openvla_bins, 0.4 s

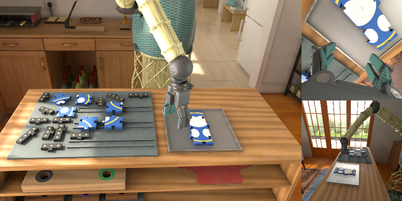R 104 75 1092, -3 85 53, 48 48 -73, 93. Base. Camera 725, 2 -84 -53

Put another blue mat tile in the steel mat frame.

61 122 136 130 77 95 212 128 128 128
